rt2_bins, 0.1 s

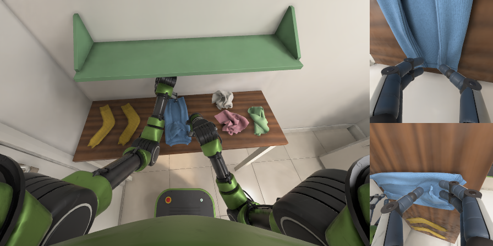R 475 -26 872, 28 21 -93, -95 -7 -30, 30, tips 0 -24 145, 12 23 146, -12 23 147. L 689 91 857, 28 -28 -92, 10 96 -26, 30, tips 0 24 146, 12 -23 147, -12 -23 147. Base. Camera 102 0 1531, 52 0 -85, 0 -100 0

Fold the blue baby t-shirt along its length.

0 127 127 128 128 128 128 196 128 128 128 128 128 128 128 128 128 127 128 129 128 127 128 194 128 128 128 128 128 128 128 128 128 128 128 128
